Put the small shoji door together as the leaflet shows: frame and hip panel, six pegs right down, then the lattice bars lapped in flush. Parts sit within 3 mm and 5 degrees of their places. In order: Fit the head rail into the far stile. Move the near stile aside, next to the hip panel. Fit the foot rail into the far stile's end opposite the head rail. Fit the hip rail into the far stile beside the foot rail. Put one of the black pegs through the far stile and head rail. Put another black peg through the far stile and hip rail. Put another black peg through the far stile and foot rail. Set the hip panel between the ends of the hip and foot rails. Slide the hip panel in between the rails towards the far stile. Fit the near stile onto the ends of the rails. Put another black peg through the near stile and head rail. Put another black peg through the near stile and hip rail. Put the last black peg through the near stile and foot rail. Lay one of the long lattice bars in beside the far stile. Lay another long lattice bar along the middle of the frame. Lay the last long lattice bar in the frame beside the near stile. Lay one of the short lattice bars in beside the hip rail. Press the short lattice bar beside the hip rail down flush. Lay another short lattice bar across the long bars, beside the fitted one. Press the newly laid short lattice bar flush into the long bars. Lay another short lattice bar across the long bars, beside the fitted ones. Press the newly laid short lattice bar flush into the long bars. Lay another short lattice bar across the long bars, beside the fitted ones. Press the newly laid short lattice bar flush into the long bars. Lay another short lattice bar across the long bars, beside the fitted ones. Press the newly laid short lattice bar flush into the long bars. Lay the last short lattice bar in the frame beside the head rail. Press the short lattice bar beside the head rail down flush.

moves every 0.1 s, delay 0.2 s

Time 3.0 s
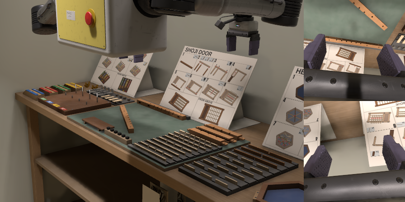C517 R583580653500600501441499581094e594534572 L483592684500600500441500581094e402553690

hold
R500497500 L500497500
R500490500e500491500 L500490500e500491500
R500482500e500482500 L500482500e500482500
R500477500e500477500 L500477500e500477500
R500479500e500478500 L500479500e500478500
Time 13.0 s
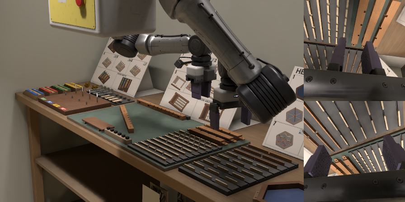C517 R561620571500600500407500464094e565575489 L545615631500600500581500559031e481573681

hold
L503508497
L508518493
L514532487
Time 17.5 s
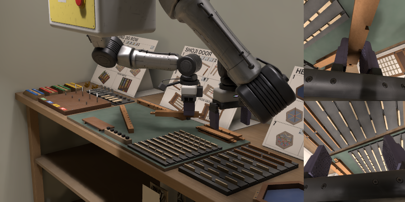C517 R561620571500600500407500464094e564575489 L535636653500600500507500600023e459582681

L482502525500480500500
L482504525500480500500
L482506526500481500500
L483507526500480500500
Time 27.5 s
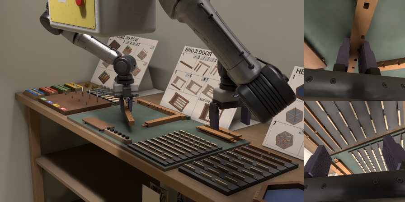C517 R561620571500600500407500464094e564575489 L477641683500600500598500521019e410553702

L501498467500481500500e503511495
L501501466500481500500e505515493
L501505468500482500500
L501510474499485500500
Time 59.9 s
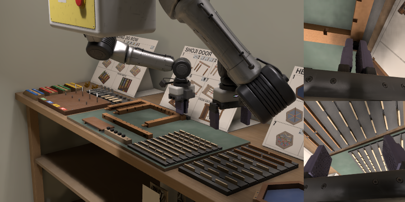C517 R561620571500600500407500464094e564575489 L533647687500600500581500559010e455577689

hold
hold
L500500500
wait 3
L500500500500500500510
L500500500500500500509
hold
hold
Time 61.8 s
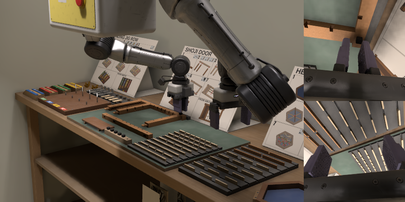C517 R561620571500600500407500464094e564575489 L529642683500600500581500559019e450576690

L462491456
L462494455
L463497455
L462499455
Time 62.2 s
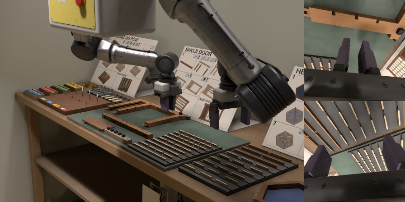C517 R561620571500600500407500464094e564575489 L514638665500600500581499559019e437577689

L462500455
L462500455
L463502456
L464505457
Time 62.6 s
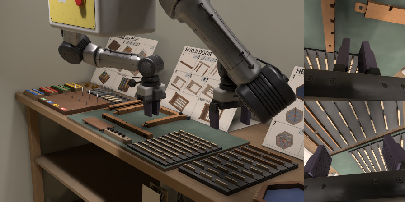C517 R561620571500600500407500464094e564575489 L499637647500600500581499559019e427580685

L465508458
L467510460
L473509468
L481506477
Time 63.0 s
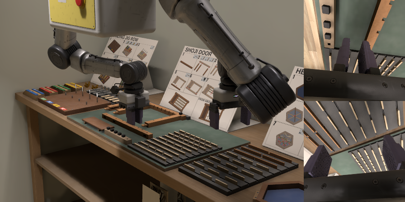C517 R561620571500600500407500464094e564575490 L484640629500600500581500559019e419584678

L490503488
hold
hold
hold
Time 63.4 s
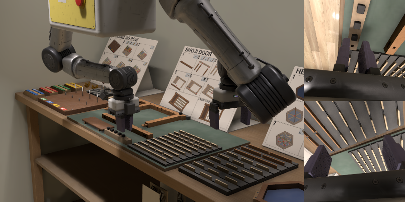C517 R561620571500600500407500464094e564575489 L479642623500600500581500559019e416586674

L500506500
L500513500
L499515500
L500512500
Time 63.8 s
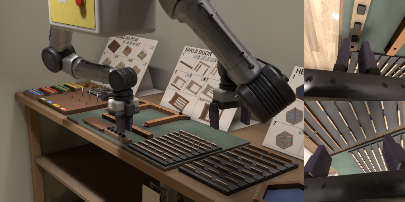C517 R561620571500600500407500464094e564575489 L479644623500600500581500559019e416586674

L500507500
hold
hold
L500500500500500500481
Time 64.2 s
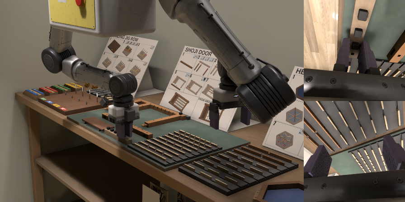C517 R561620571500600500407500464094e564575489 L479648623500600500581500559019e416586673

hold
hold
hold
hold
hold
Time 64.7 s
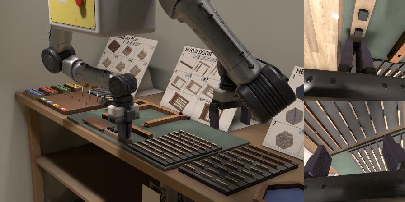C517 R561620571500600500407500464094e564575489 L479648623500600500581500559010e416586673

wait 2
L500496500
L500491500
L500485500
L501481502
L503481511
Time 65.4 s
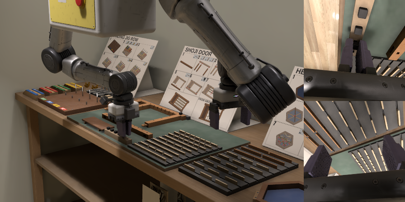C517 R561620571500600500407500464094e564575489 L479644623500600500581500559010e416586674

L505483523
L508487539
L511490550
L513492555
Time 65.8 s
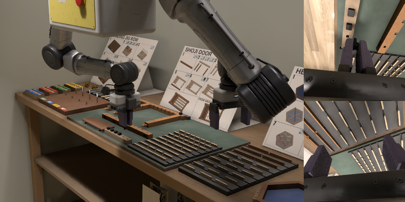C517 R561620571500600500407500464094e564575489 L481637632500600500581500558010e416581680

L513492555
L512494555
L512497555
L513499556
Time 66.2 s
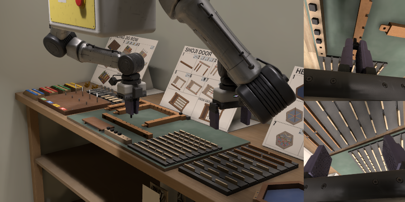C517 R561620571500600500407500464094e564575489 L486634654500600500581500558010e415571691

L513500556
L513500556
L513500555
L513500555
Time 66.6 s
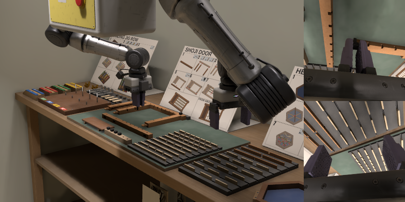C517 R561620571500600500407500464094e564575489 L491634678500600500581500559010e416563698

L513501555
L512503554
L512506552
L511508550
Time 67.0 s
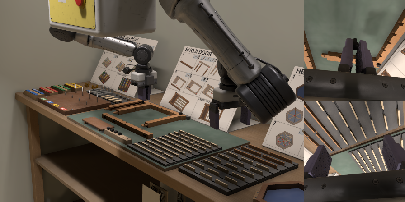C517 R561620571500600500407500464094e564575489 L497634701500600500581500558010e420560701

L511508549
L511509546
L510510540
L506510527
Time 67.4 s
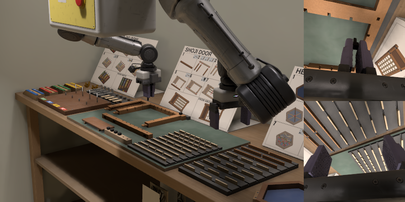C517 R561620571500600500407500464094e564575489 L501638721500600499581500558010e428561702

L503508513
L501505504
L500502500
hold
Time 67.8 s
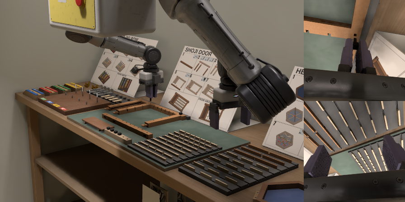C517 R561620571500600500407500464094e564575490 L503641729500600500581500559010e433562702

hold
L500501500
L500503501
L500505501
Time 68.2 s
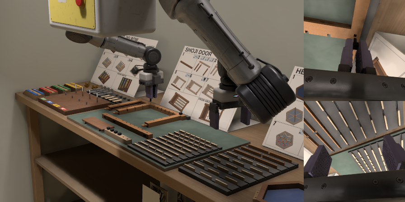C517 R561620571500600500407500464094e564575489 L503641729500600500581500559010e433562702

L500506500
L500506499
L500505499
L500505500
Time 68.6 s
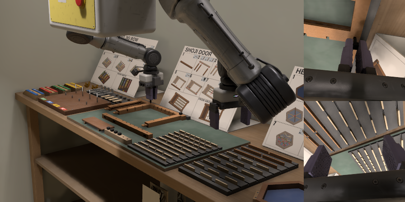C517 R561620571500600500407500464094e564575489 L503644729500600500581500559010e434563701

L500505500
L500505500
L499506500
L499506500
